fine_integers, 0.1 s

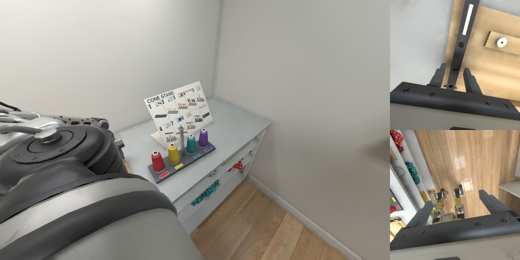R 374 -152 392, 0 0 -100, 0 -100 0, 110. L 75 641 36, 0 0 -100, -100 4 0, 42. Base. Head 49 38. Camera 96 66 553, 51 60 -62, 76 -65 0
37364,-15157,39155,-31403,0,13,11000,7480,64055,3649,-21789,22623,-85,4214,0,0,0,8631,6635

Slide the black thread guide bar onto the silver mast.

37353,-15178,39154,-31404,2,12,11000,7462,64036,3206,-21826,22606,-39,4214,-3,0,0,8627,6634
